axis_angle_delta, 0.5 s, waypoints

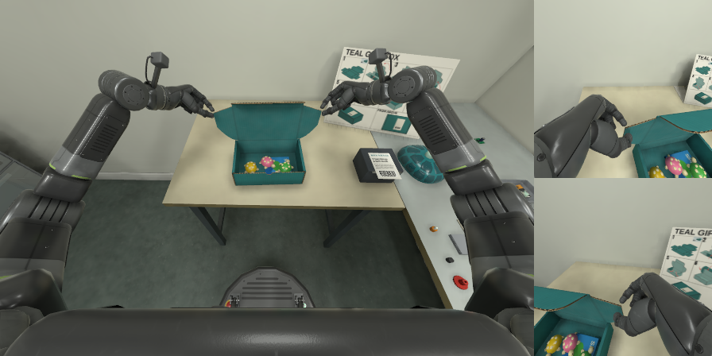R 602 -184 215, 3 67 -74, 100 -4 0, 9, tips 15 30 123, 16 64 124, 6 44 74, -10 40 66, -21 39 59. L 589 181 213, 8 -67 -74, -99 -12 0, 6, tips 16 -32 123, 16 -62 124, 6 -44 73, -10 -41 65, -21 -40 59. Base. Head 0 52. Camera 93 0 557, 57 0 -82, 0 -100 0

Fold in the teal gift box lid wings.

right position: 0.2 2.2 -2.6; rotation: 0.19 0.11 -0.98 0.1; gripper: 1.6; thumb: 0.0 -0.5 0.2; index: -0.1 0.4 0.1; middle: 0.0 0.0 0.0; ring: 0.0 0.0 0.0; little: 0.0 0.0 0.1
left position: 0.3 -2.1 -2.5; rotation: 0.15 -0.89 0.43 0.2; gripper: 1.7; thumb: -0.1 0.7 0.2; index: -0.1 -0.8 0.2; middle: 0.0 0.0 0.2; ring: 0.0 0.0 0.2; little: 0.0 0.1 0.1
base: 0.0 0.0 0.0
